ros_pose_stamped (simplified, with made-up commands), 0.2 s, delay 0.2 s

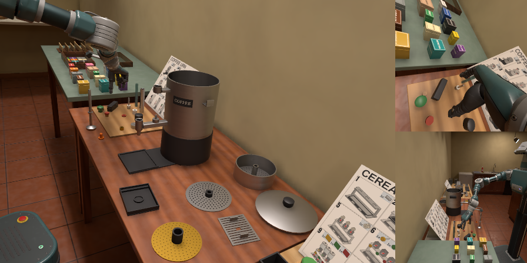R 614 37 133, 0 -3 -100, 87 49 -2, 92, tips 15 -8 124, 23 97 127, 6 102 125, -10 40 66, -22 40 59. Base. Camera -171 -1206 656, 68 58 -45, 69 -71 12
pose: {position: {x: 0.6142, y: 0.0372, z: 0.1329}, orientation: {x: 0.503, y: 0.864, z: -0.013, w: 0.007}}
gripper: {position: 0.0922}
thumb: {thumb_x: 0.0147, thumb_y: -0.0077, thumb_z: 0.1241}
index: {index_x: 0.0232, index_y: 0.0974, index_z: 0.1268}
middle: {middle_x: 0.0062, middle_y: 0.1016, middle_z: 0.1250}
ring: {ring_x: -0.0099, ring_y: 0.0400, ring_z: 0.0656}
little: {little_x: -0.0217, little_y: 0.0395, little_z: 0.0592}
base: {forward: 0.0000, left: 0.0000, turn_left: 0.000}

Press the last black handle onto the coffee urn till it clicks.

pose: {position: {x: 0.6093, y: 0.0711, z: 0.0790}, orientation: {x: 0.472, y: 0.881, z: 0.002, w: 0.001}}
gripper: {position: 0.0928}
thumb: {thumb_x: 0.0146, thumb_y: -0.0078, thumb_z: 0.1241}
index: {index_x: 0.0234, index_y: 0.1020, index_z: 0.1246}
middle: {middle_x: 0.0063, middle_y: 0.1018, middle_z: 0.1250}
ring: {ring_x: -0.0099, ring_y: 0.0398, ring_z: 0.0661}
little: {little_x: -0.0215, little_y: 0.0395, little_z: 0.0593}
